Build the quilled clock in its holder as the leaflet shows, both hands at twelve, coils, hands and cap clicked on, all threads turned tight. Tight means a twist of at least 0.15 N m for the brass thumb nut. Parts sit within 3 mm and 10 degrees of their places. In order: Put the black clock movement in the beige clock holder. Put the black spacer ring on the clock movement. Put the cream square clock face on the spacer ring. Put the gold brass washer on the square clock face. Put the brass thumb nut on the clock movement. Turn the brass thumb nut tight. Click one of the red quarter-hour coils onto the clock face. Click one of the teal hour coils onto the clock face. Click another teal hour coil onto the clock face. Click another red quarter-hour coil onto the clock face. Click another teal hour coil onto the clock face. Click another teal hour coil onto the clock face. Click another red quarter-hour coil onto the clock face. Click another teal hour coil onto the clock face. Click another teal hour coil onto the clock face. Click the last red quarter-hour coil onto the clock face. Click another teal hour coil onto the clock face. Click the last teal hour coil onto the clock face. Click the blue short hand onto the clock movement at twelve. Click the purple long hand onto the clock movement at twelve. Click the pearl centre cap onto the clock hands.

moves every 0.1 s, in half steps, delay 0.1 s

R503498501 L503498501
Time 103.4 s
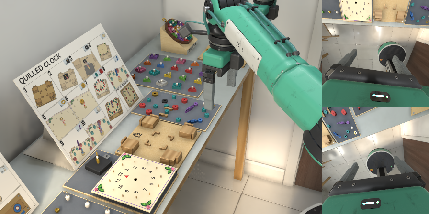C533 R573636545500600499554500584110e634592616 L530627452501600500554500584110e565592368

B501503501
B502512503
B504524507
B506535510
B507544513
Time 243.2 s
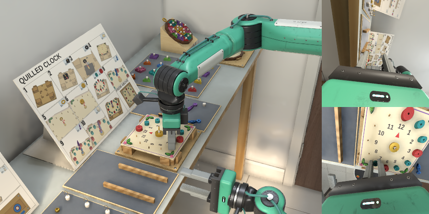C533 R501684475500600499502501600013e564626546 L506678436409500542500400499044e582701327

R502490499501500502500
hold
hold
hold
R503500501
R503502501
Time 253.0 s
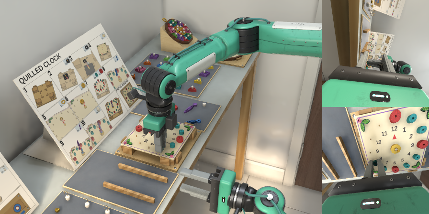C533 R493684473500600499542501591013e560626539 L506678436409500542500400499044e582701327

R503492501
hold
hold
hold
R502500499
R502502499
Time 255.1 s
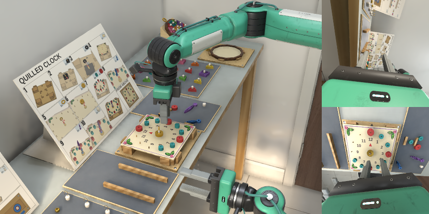C533 R498672499499600499510501600028e574619560 L506678436409500542500400499044e582701327

R525498613502454499500
R524502611500454500500e556498550
R522508607500454500500e553500543
R518530585502452499500e539508530
R514550555502454499500
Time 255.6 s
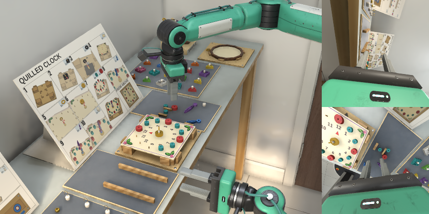C533 R504674530499600499465501594028e589620573 L506678436409500542500400499044e582701327

R506548526500464500500
R502534508500474500500
R502520499501486502500
R503512496
R502506499
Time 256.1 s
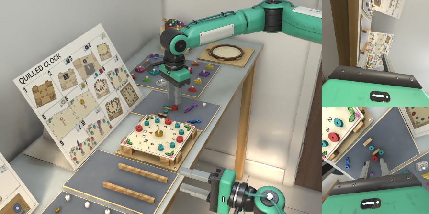C533 R505685535499600499442500582028e591624574 L506678436409500542500400499044e582701327

hold
hold
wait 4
R501498497
hold
hold
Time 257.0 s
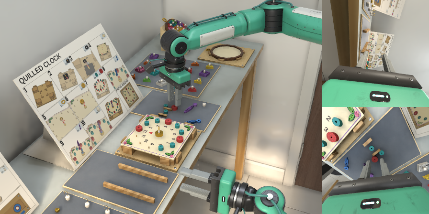C533 R505685535499600499443500582028e591624574 L506678436409500542500400499044e582701327

hold
R501504497
R503508496
R503512496
R502514499
R502516499
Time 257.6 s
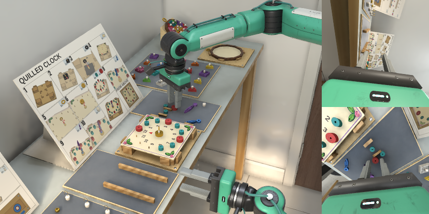C533 R505688534499600499443500582028e590626573 L506678436409500542500400499044e582701327

R502512499
R502506499502500499500
R502502499
hold
R502498499500500500472
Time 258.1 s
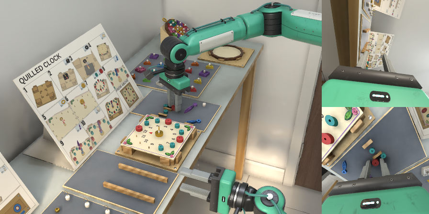C533 R505690534500600500443500582028e590627573 L506678436409500542500400499044e582701327

hold
hold
hold
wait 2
R502478499
R501456497500502500500
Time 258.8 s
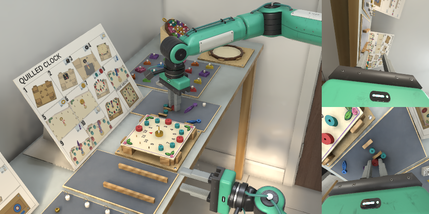C533 R505690534500600500443500582019e590626573 L506678436409500542500400499044e582701327

R496438488500508500500
R494430474500514500500e485466492
R481440440500526500500e463468474
R471458410500538500500e442480455
R465478393500544500500
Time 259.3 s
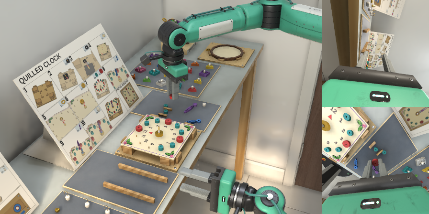C533 R502674524500600500457500590019e582619568 L506678436409500542500400499044e582701327

R465492388500546500500
R465498388498546501500
R465498390498546501500e436500425
R465500390498546501500e441500422
R465502390501546502500e442500415
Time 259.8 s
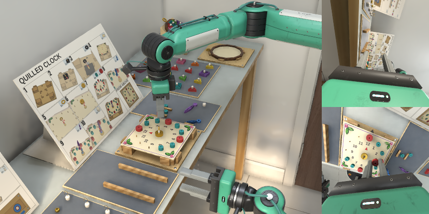C533 R491672494501600499500501600019e564619548 L506678436409500542500400499044e582700327

R468512404501546502500
R476522425499544503500
R488530459498536501500
R499528489498526501500
R503520501498514501500
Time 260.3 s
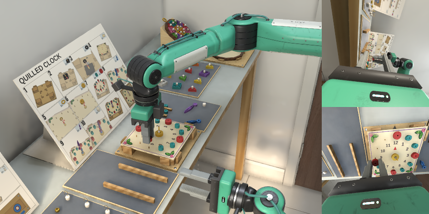C533 R485678474500600499538500592019e557623534 L506678436409500542500400499044e582701327

R504512503
R503506501
hold
hold
hold
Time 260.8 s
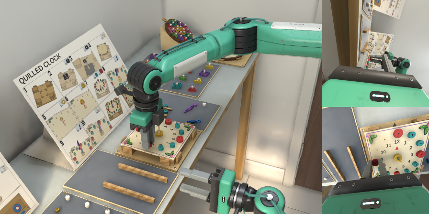C533 R485681474500600499542501591019e557624534 L506678436409500542500400499044e582701327

hold
hold
hold
R504498503
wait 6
R503502501501502502500
R503504501
R504506503
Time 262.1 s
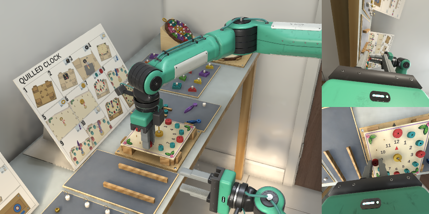C533 R485682474499600499542501591019e557625535 L506678436409500542500400499044e582701327

R503508501
R503506501
hold
hold
R503508501
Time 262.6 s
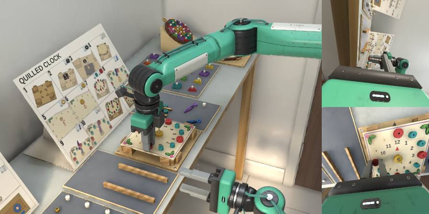C533 R485683474499600499542501591019e557625535 L506678436409500542500400499044e582701327

R503518501
R503520501
hold
R501508502
R501496502
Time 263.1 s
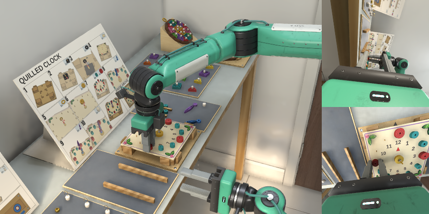C533 R485684474499600499542501591019e557626534 L506678436409500542500400499044e582701327

R501492502
R503490501
R503490501
hold
hold
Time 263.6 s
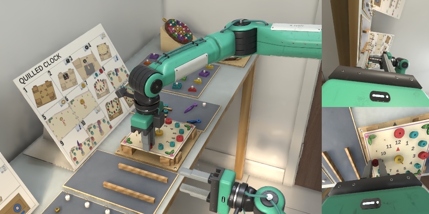C533 R485683474499600499542501591019e557626535 L506678436409500542500400499044e581701327

hold
R503500501e498496496
R503504501e498496496
hold
R503500501500500500510
R503498501500500500507
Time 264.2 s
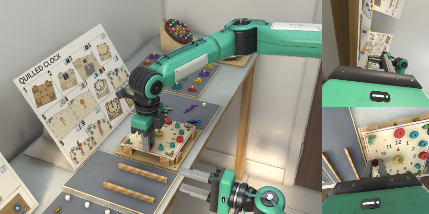C533 R485684474499600499542501591028e557625535 L506678436409500542500400499044e582701327

hold
hold
R503494501
R503474501
R503454505500502500500
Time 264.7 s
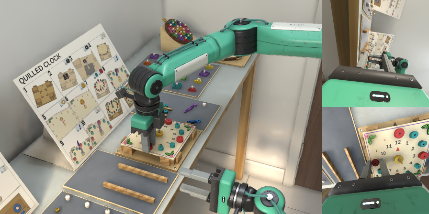C533 R485682474499600499542501591026e557624535 L506678436409500542500400499044e582701327

R509446527500514500500
R517450556500530500496
R522468590498552501500e537486566
R527486614500570500500e550492578
R531494621500578500500e553498576
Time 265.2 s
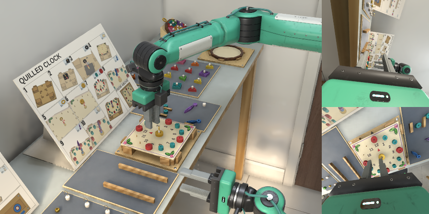C533 R489672493499600500573501568022e565619549 L506678436409500542500400499044e582701327

R530496619499580498500e554502569
R530500619499582498500e556506564
R528508615500582500500e555508557
R523530591500580500500e546516542
R516552564500578500500
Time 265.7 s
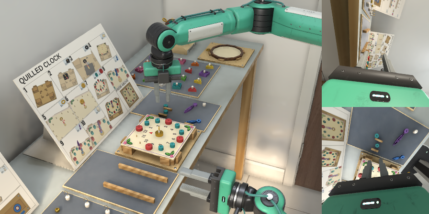C533 R496675524499600499600501496022e580621566 L506678436409500542500400499044e582701327

R509550531500568500500
R504534507500552500500
R502520499500530500500
R502512499
R502506499
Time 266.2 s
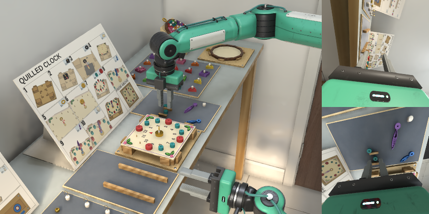C533 R497685528500600499590500457022e583627567 L506678436409500542500400499044e582701327

hold
hold
R502498499
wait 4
R501498497
hold
hold
hold
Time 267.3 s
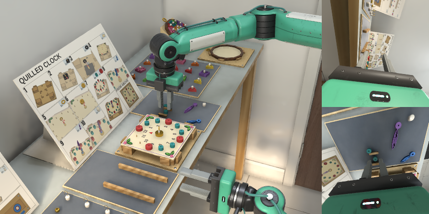C533 R497685528500600499590500457022e582627567 L506678436409500542500400499044e582701327

R503504501
R504508503502500499500
R504512503
R503516501
R503516501
R502512499
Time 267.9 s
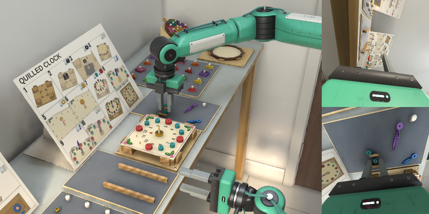C533 R497689528500600500590500457022e583629567 L506678436409500542500400499044e582701327

R502508499
hold
hold
R502498499501500502478
hold
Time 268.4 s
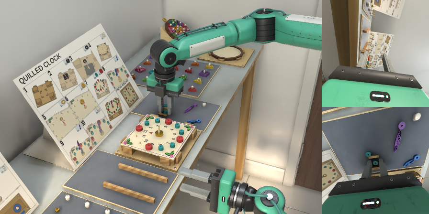C533 R497690528500600500590500457022e583630567 L506678436409500542500400499044e582701327

hold
hold
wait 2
R503478501
R501456497500498500500e496478500
R498436487500486500500e489464496
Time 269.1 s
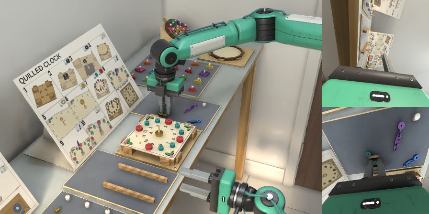C533 R497687528499600500590501457013e583627567 L506678436409500542500400499044e582701327

R492428470500470500500
R476440438499448498500
R463458407499430498500
R457478392500422500500
R458494389501420502500e435492423
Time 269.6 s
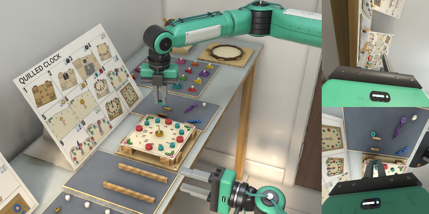C533 R491673512500600500600500502013e571621556 L506678436409500542500400499044e582701327

R457500387501418502500e439494417
R459500391501420502500e444496414
R464512404500420500500e452506417
R472522425498420501500e464512431
R486530458498432501500e483516461
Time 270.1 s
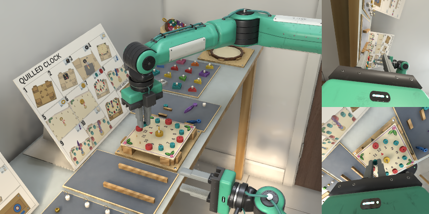C533 R479675483500600500569500572013e557621534 L506678436409500542500400499044e582701327

R496528488499448503500e493514486
R501520502499470503500
R504512503500490500500
hold
R503502501
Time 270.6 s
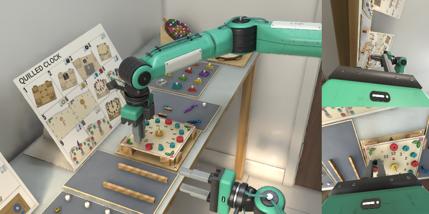C533 R478681480500600499542501591013e556623533 L506678436409500542500400499044e582701327

hold
R503498501
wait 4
R504498503
hold
hold
